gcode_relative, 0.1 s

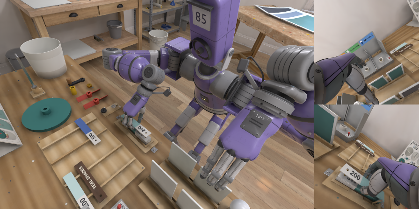R 456 -96 64, 2 0 -100, 100 -3 2, 25, tips 16 27 125, 24 67 125, 7 67 125, -10 43 55. L 499 249 299, 0 0 -100, -100 0 0, 96, tips 15 12 123, 21 -106 124, 4 -106 125, -13 -107 122. Base. Camera 741 256 632, -54 -46 -71, -69 72 7

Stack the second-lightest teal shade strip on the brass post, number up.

T1 G91 G1 X0.1 Y0.0 Z-4.6 A0.0 B0.0 C0.0 S10.0
